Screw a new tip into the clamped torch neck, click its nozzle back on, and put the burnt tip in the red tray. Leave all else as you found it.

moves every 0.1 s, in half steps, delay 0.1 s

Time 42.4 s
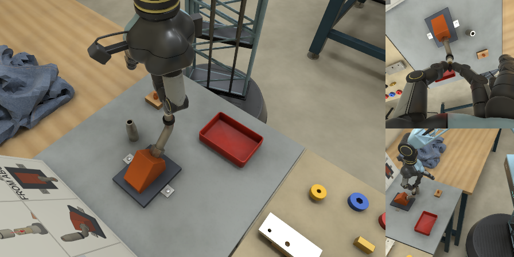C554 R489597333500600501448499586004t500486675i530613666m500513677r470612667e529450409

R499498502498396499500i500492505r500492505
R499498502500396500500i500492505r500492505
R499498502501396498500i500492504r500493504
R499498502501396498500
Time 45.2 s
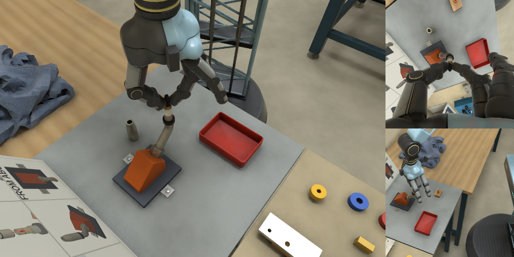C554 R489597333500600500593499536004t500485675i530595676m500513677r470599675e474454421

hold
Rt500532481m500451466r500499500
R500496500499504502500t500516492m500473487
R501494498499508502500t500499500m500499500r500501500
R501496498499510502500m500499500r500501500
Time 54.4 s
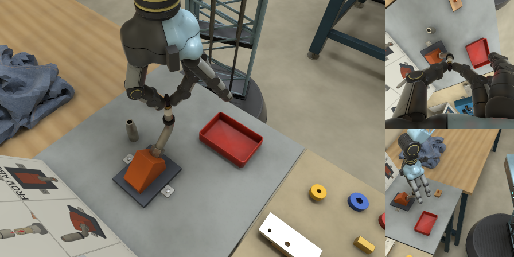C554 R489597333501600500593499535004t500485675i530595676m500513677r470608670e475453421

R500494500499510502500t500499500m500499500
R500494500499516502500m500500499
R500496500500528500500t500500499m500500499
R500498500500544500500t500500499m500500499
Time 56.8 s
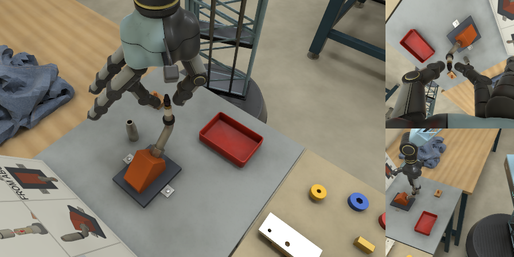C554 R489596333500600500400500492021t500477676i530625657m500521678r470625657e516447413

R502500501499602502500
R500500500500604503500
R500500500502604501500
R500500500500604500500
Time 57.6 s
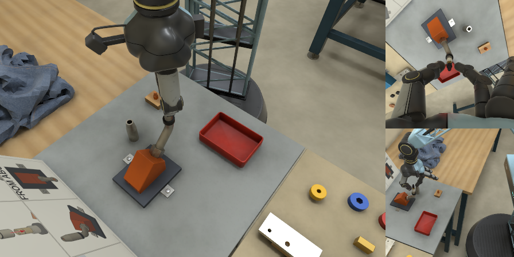C554 R489597333500600500482500598021t500477676i530625657m500521678r470625657e535451408

R497500500500582500500
R498500499500544500500
hold
R499500502
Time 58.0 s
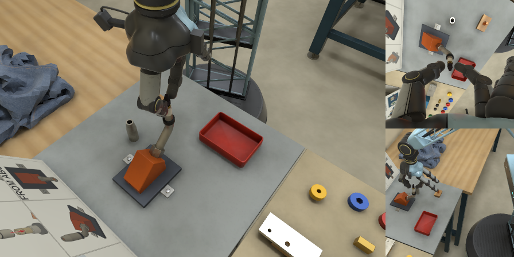C554 R490597333500600500537500593021t500477676i530625657m500521678r470625657e541454406

hold
hold
R500500500500498500500t500502500m500499500
R500500500500496500500t500505500m500496500
R500500500500494500500t500505500
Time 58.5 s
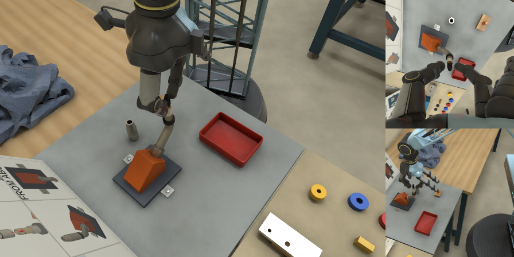C554 R489597333500600500537500593021t500477676i530625657m500521678r470625657e541454406

R500500500500494500500t500505500m500496500
R500500500500492500500t500505500m500496500
R500500500500486500500t500505500m500496500
R500500500500472500500t500500499m500496500
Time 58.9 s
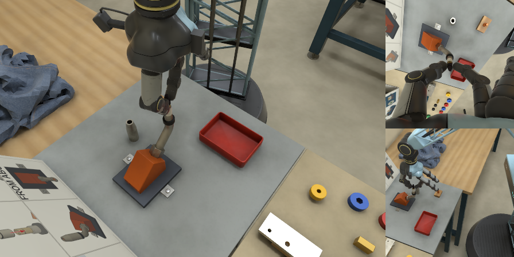C554 R489597333500600500533500594012t500482676i530625657m500517678r470625657e540454407

R500500500500456500500t500507497i500499501m500490496r500498502
R500500500500430500500t500521490i500494505m500470484r500493506
R499500502500410500500t500533481i500493506m500454469r500493506
R499498502500400500500t500535479i500492506m500451465r500492506
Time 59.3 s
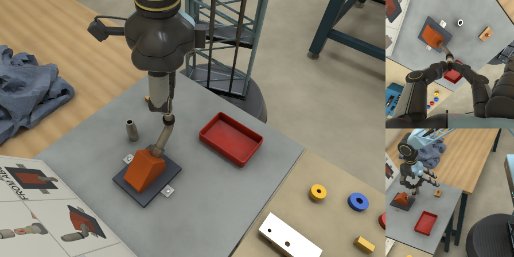C554 R490597333500600500501500600006t500484675i530623658m500514677r470623659e537452408

R499498502501400498500t500535479i500492506m500451465r500492506
R499498502501398498500i500492506r500492506
R499498502500398497500i500492505r500492505
R499498502498398499500i500492505r500492505
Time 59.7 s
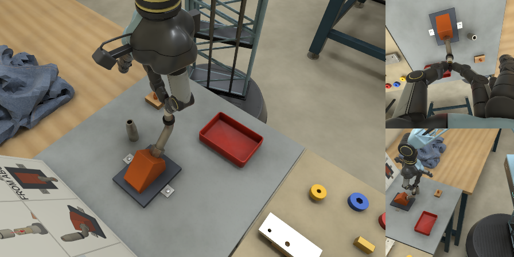C554 R490597333500600501442499582004t500486675i530614665m500513677r470614665e528450410

R499498502498400499500i500492505r500492505
R499498502500400500500i500492505r500492505
R497498500501398498500i500492505r500492504
R497498500501398498500i500493503
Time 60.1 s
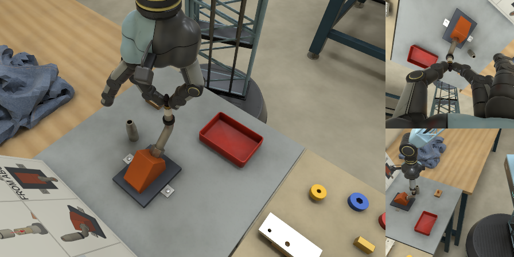C554 R490597333499600500401499513004t500486675i530603672m500513677r470603672e519448412

R497498500500400497500
R498498499500400497500i500497501r500496502
R498498499501398498500
R498498499500398500500
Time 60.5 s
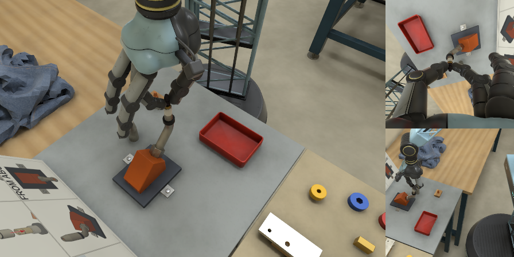C554 R490597333500600500417500444004t500486675i530596675m500513677r470597675e510447414

R498498499500398500500
R498498499501398498500
R498498499501398498500
R498498499501400498500
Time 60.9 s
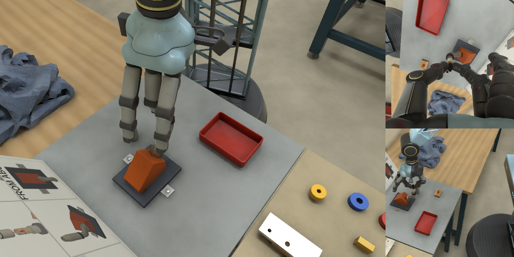C554 R490597333500600500477500403004t500486675i530596676m500513677r470594677e502447416

R498498499501400498500
R500498497501400498500
R501496498501398498500
R501496498500398500500
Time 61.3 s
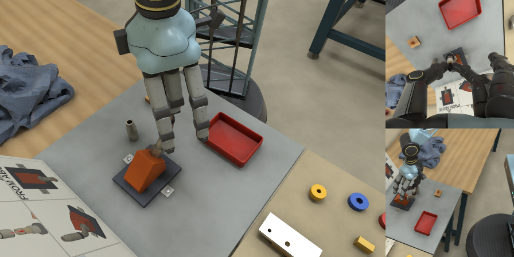C554 R489597333500600500547500412004t500486675i530596676m500513677r470594677e494448418

R501496498500398500500
R501494498500398500500
R501494498503398500500e450514510
R501494498503400500500
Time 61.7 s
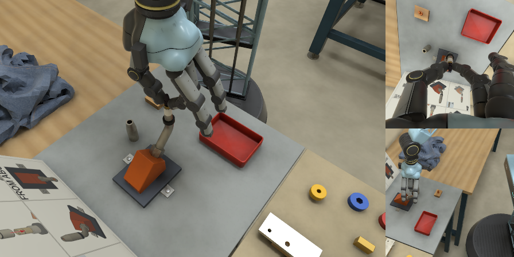C554 R489596333500600500594500466004t500486675i530596676m500514677r470594677e485450420

R501494498501400498500
R501494498500398500500
R501494498500408500500
R503494500500444500500
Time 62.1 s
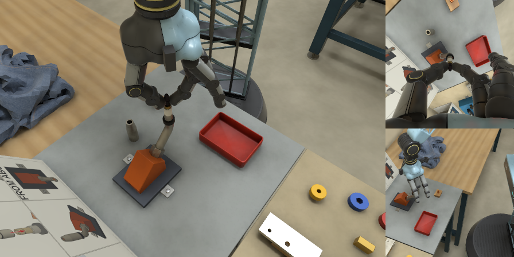C554 R489596333500600500593500537004t500486675i530596676m500514677r470594677e475453421

R502500501500480500500
hold
R499500502500500500500
hold
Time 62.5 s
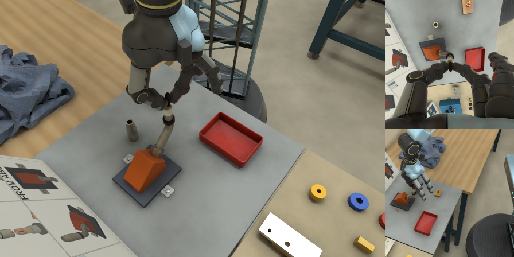C554 R490596333500600500580500559004t500486675i530596676m500514677r470594677e472454422

R500500500
R502496501
R500480500
R500462500500498500500
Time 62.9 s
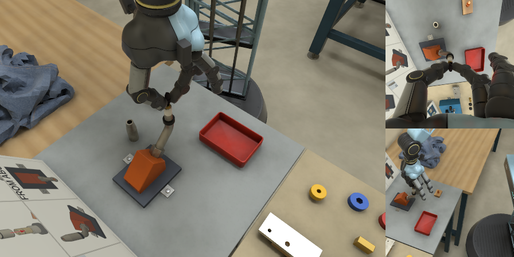C554 R490595333500600500580500560004t500486675i530596676m500514677r470594677e472454422

R504458501496488502500
R509466504492474507500
R518478506489454511500
R524490508487440517500
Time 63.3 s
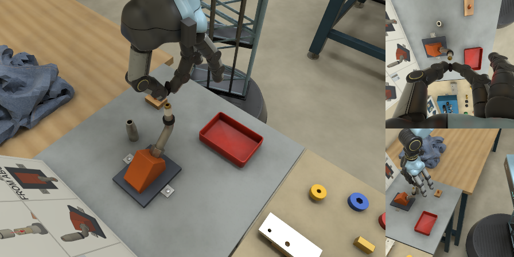C554 R490588333498600497575504566004t500486675i530596676m500514677r470594677e474450427

R527500508485430523500
R530508510484424528500
R536520512486422532500t500533480i500499501m500450464
R540530513489424534500
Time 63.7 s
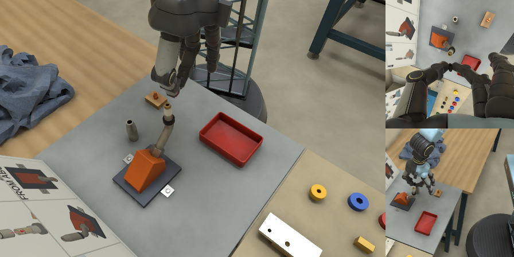C554 R495588334487598483534521592004t500486675i530596676m500514677r470594677e480445431

R544538511492432534500e553492480
R541540512494440534500e549498472
R540542510494446534500e546506462
R541548512498448536500e542516452
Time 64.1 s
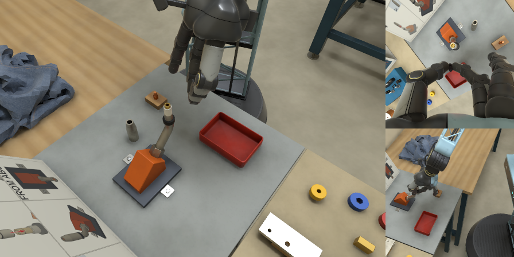C554 R503595336476592468480528594004t500486675i530595677m500514677r470594677e490443428

R546554512499450537500e536528440
R551564512500446543500e537544422
R559572512500440550500e543560404
R560578513501442551500e553576392
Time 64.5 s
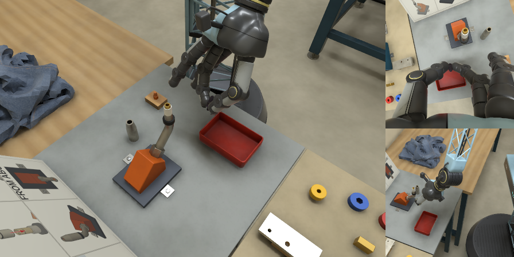C554 R512606339467584456440518578004t500486675i530595677m500514677r470594677e498448416

R556578513504450548500e560584392
R538568509503466535500
R519552505500482520500
R506530502
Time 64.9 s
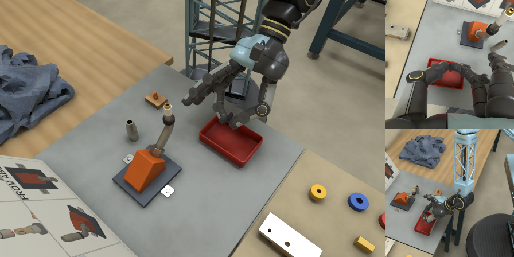C554 R523621341460573445415492552004t500486675i530595677m500514677r470594677e509463396

hold
R500502500500500500500
hold
hold
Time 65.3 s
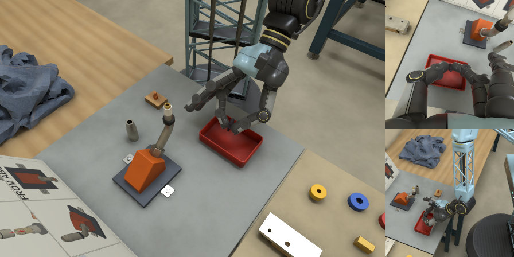C554 R524625341459572444414490549004t500486675i530595677m500514677r470594677e510467392

R500510500
R502524501
R504538501
R506542502
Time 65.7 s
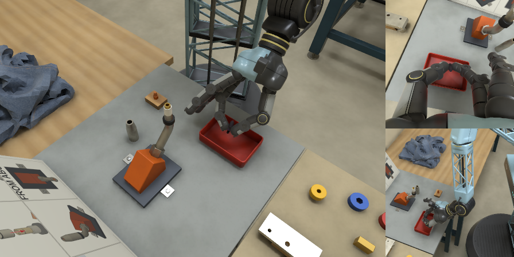C554 R524628341459572444414490550004t500486675i530595677m500514677r470594677e510469390

R505536504
R503526502
R502516501e497520488
Re494510495
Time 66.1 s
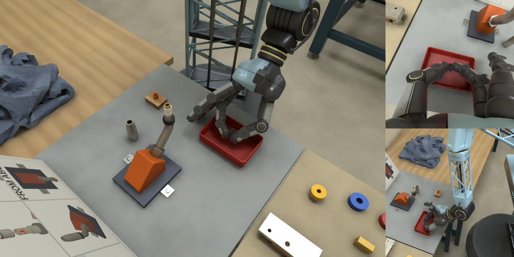C554 R525634342459572444414490550004t500486675i530595677m500514677r470594677e512476385

hold
hold
Rt500530483m500453468
R500500500498502499500t500514494m500476489
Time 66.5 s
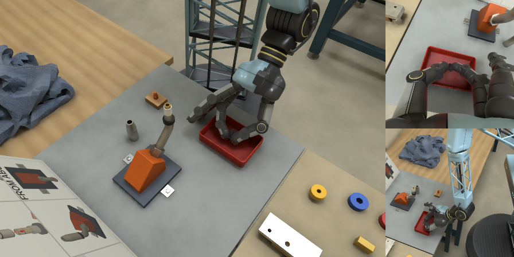C554 R525635342459572444414490550004t500486675i530595677m500514677r470594677e511478384

Rt500499500m500499500
R500500500497504498500m500500499
Rm500500499
R500496500500502497500t500500499m500500499
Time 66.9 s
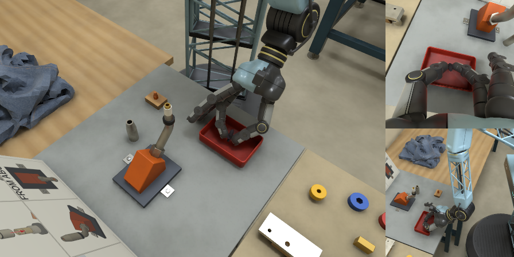C554 R525635341459571443415492552009t500484675i530595677m500516678r470594677e511478384

R500478500t500499500m500501500
R499458502498502499500t500494500i500505497m500504500r500506497
R498438503498502499500t500492500i500517491m500506500r500517491
R492434507501504496500i500521488m500504500r500517491e487434556
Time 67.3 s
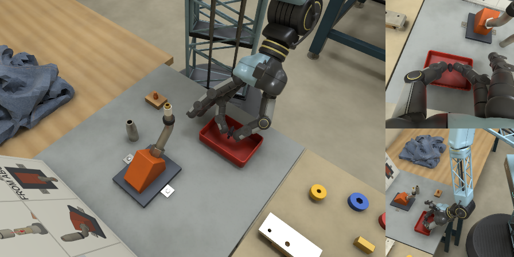C554 R525630342459571443415493552014t500481675i530597675m500519677r470597675e510474387

R477448513504512485500t500496501i500520487r500516490e465438559
R459470524507522475500i500513490r500512491e451448558
R442488533508532463500i500508493r500510492e444448563
R430498542510540457500r500508493
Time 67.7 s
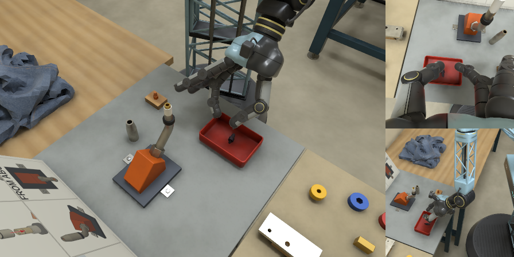C554 R519621345462578450421501561023t500476676i530620661m500522678r470617663e505461399

R420502549515548454500i500504496r500505495
R413502554518554453500i500505496r500503497
R422502549518552461500r500502498
R435502539517544468500e455482546
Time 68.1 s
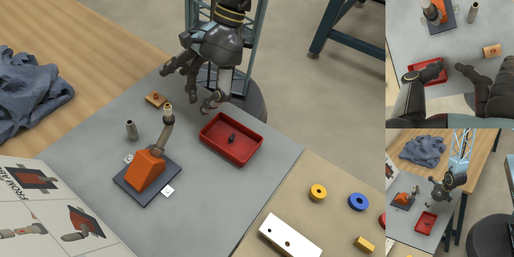C554 R503621356475592469450516585023t500476676i530623659m500522678r470624658e492453413

R446502531516538472500i500501499e452492536
R444502530515538477500e443500535
R446504531516538479500
R448504531517536481500
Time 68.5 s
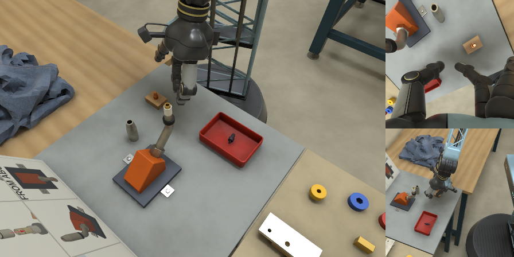C554 R492621363486598484478513597023t500476676i530625657m500522678r470624657e482450421

R446506531517536481500e417520532
R443510535520540480500e414530527
R446518534521540483500e413538522
R462526524516528489500e426544511
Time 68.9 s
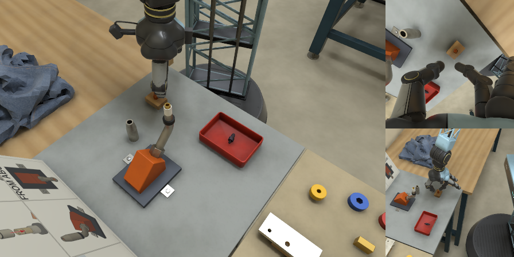C554 R481623370497600499507501600023t500476676i530625657m500522678r470624657e467454428

R477530513509514494500e452536496
R495520504e480522493
Re496506495
hold
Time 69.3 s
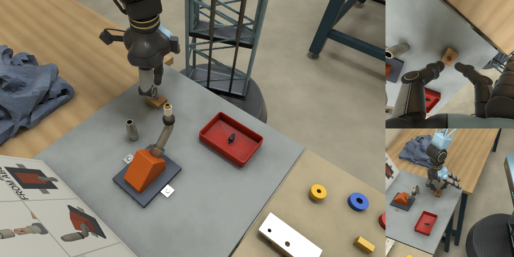C554 R477627372501600505516495599023t500476676i530625657m500522678r470624657e456461428

hold
R497510500t500502500m500499501
R496520502t500505500m500496501
R497526500t500505500m500496500
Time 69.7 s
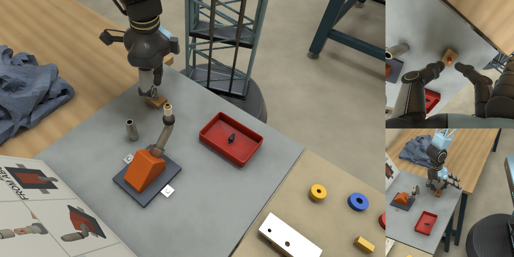C554 R477628372501600505516495599023t500476676i530625657m500522678r470624657e456461428

R500524500t500505500m500494500
R500516500t500505500m500494500
R500510500t500505500m500495500
Rt500505500m500494500
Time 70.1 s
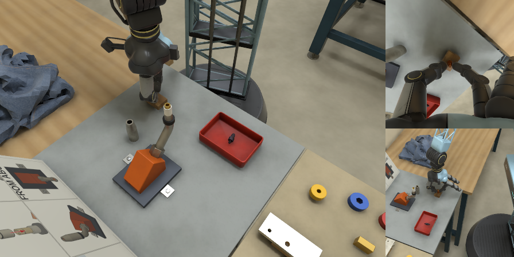C554 R477633372501600505516495599009t500482676i530625657m500515678r470624657e455464425

R499504502t500505500m500498500
Rt500502499i500499501m500495498r500500501
Rt500505497i500495504m500490495r500496504
Rt500508496i500493506m500484493r500493506
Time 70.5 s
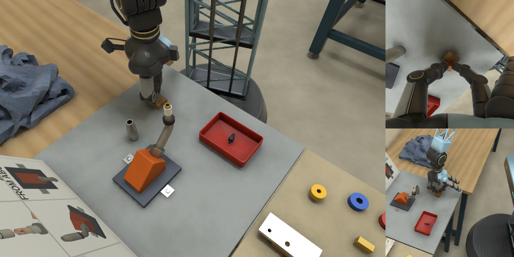C554 R477633372501600505516495599005t500485676i530624657m500514679r470625657e455464424

Ri500493506r500493506
R500498500t500509497i500492506r500492506
R500480500i500492506r500492506
R501460498i500492506r500492506
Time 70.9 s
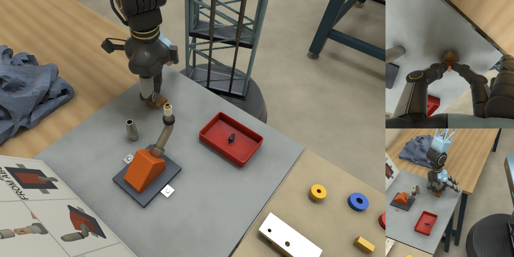C554 R477633372501600505516495599004t500485676i530615665m500512678r470616664e455464424

R502434494500502500500t500509496i500492505r500492505
R503420482i500492505r500492505
R503416457500504500500r500492505
R505422431501506498500i500494503r500492504
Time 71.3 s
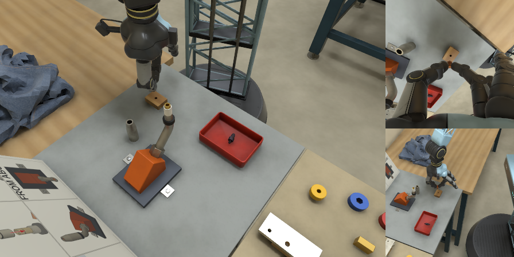C554 R477621371500600505517495598004t500485676i530606671m500512678r470607670e457457432

R507424412501508498500
R509424403500508500500i500495502r500496502
R514420403500508500500i500495502r500495502
R520418405500510500500
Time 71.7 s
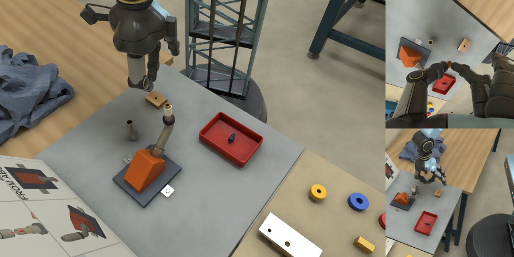C554 R478603352501600505523495597004t500485675i530599674m500512678r470599675e459455433

R529418416500512500500i500496502
R538424431500512500500
R540442450500512500500
R534468466500510500500
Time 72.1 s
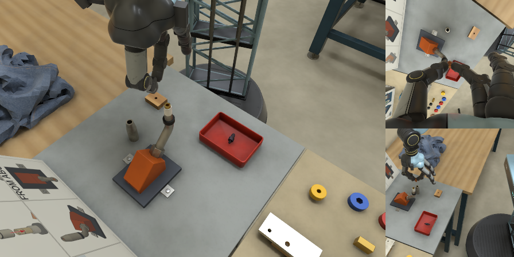C554 R485587337502600505530494595004t500485675i530595676m500512678r470595676e464454429

R523504480500506500500
R514530488500504500500
R506540495
R503532500
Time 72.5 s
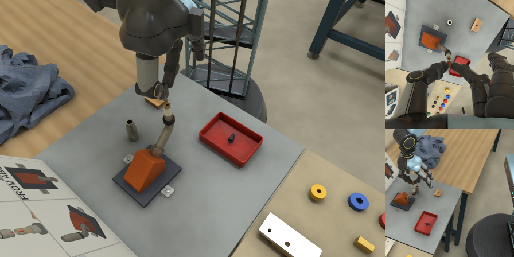C554 R489588333502600506535494594004t500485675i530594677m500512678r470595676e467455425

R500518503
hold
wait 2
R500500500
R501504498
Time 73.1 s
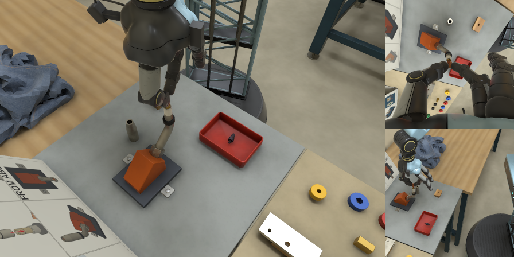C554 R490592333502600506535494594004t500485675i530594677m500512678r470595676e466457423

R501506498
R500508500
R500506500
R500506500
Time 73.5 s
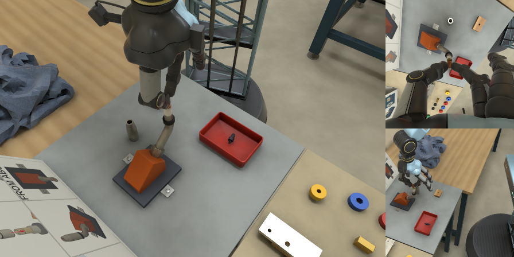C554 R490592333502600505535494594004t500485675i530594677m500512678r470595676e466458422

R500504500
R500504500
hold
R500506500
hold
R500500500
hold
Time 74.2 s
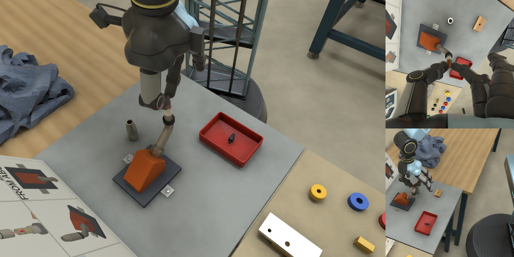C554 R490594333502600505535494594004t500486675i530594677m500513678r470595676e466458422

hold
hold
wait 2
R500500500499508502500
R500502500499518502500t500513495i500503499m500477489r500502499
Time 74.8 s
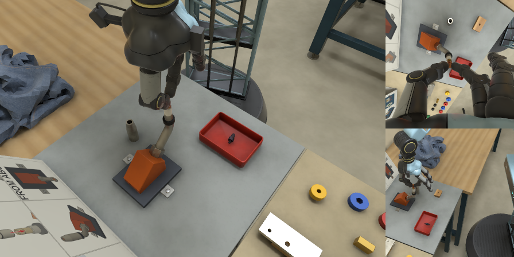C554 R490593333502600505535494594004t500486675i530594677m500513678r470595676e466458422

R500502500499534502500t500518492i500502499m500469484
R498500499499552502500t500519491m500469483r500501500
R500500500499574504500i500499500
R500502500499592504500r500499501
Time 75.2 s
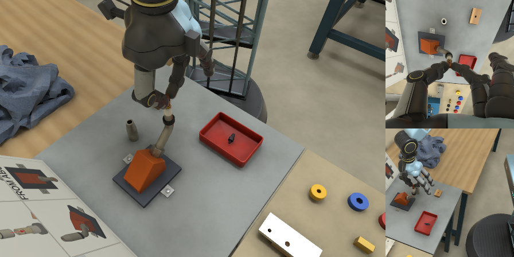C554 R490593333502600504560496580003t500486675i530596676m500512678r470596676e469456422

R500500500499600504500
R500500500499602504500
R500500500499600504500
R500500500499600504500
